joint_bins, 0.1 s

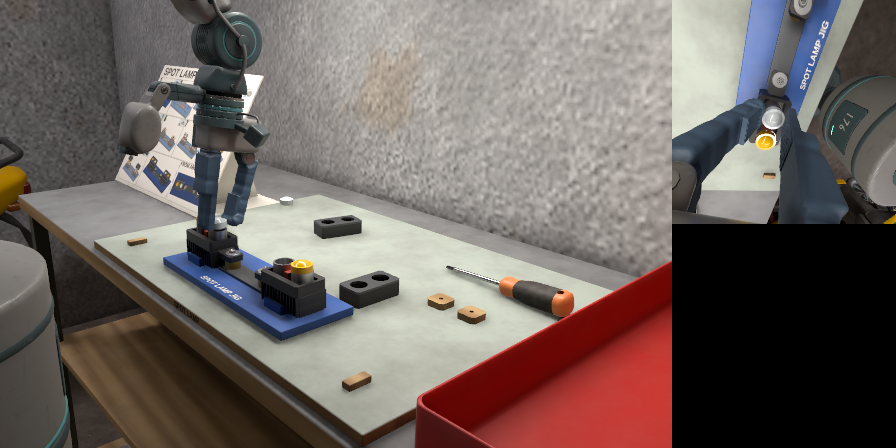R joints 9 18 129 -3 43 -93, 388 -62 94, -18 -1 -98, -98 6 17, 25. Torso joints 133. Base. Camera -69 -811 362, 65 69 -30, 73 -68 0

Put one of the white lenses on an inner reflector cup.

128 128 128 128 127 128 58 128 128 128 128
